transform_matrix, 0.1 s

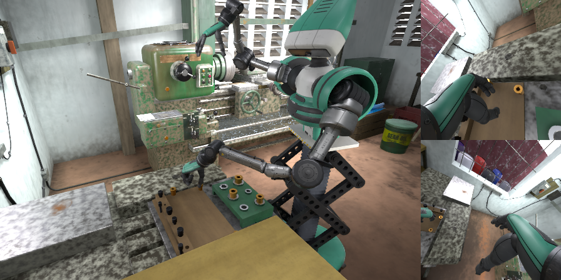R 456 -202 586, 0 0 -100, 100 0 0, 96, tips 15 -12 123, 21 106 124, 4 106 125, -13 107 122, -28 104 102. L 564 98 87, -1 1 -100, -83 55 1, 34, tips 15 -22 124, 24 -72 125, 7 -71 125, -10 -41 66, -22 -39 60. Base. Camera 581 959 683, -9 -90 -42, -99 10 -1
right matrix: -0.001 1.000 0.004 0.456 1.000 0.001 0.001 -0.202 0.001 0.004 -1.000 0.586; gripper: 0.096; thumb: 0.015 -0.012 0.123; index: 0.021 0.106 0.124; middle: 0.004 0.106 0.125; ring: -0.013 0.107 0.122; little: -0.028 0.104 0.102
left matrix: -0.552 -0.834 -0.009 0.564 -0.834 0.552 0.010 0.098 -0.003 0.013 -1.000 0.087; gripper: 0.034; thumb: 0.015 -0.022 0.124; index: 0.024 -0.072 0.125; middle: 0.007 -0.071 0.125; ring: -0.010 -0.041 0.066; little: -0.022 -0.039 0.060
base: 0.000 0.000 0.000

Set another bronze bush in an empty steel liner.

right matrix: -0.001 1.000 0.003 0.456 1.000 0.001 0.002 -0.202 0.002 0.003 -1.000 0.586
left matrix: -0.477 -0.879 0.002 0.614 -0.879 0.477 0.006 0.080 -0.006 0.001 -1.000 0.076; thumb: 0.014 -0.022 0.124; ring: -0.010 -0.041 0.065; little: -0.021 -0.039 0.060
